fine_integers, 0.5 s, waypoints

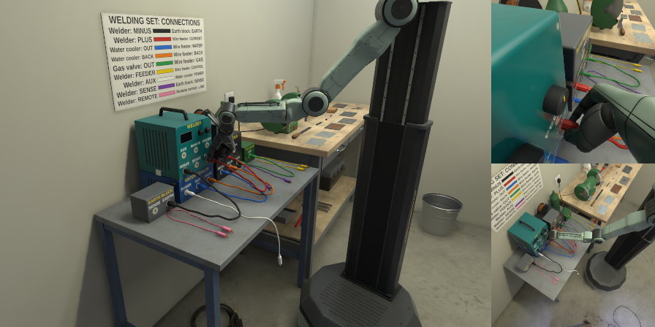R 428 -589 949, 42 -36 -83, -91 -18 -38, 5, tips 20 40 148, 21 75 150, 8 54 76, -14 52 67. Base. Camera 1358 482 1480, -68 -63 -37, -68 73 0
42765,-58942,94871,-22277,20012,-9083,493,1959,4040,14778,2081,7489,15003,827,5397,7565,-1414,5150,6746,0,0,0

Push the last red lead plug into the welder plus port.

42714,-58735,94844,-22298,19987,-9103,0,2004,3939,14781,2111,7498,15010,820,5401,7500,-1416,5147,6755,-4,0,1
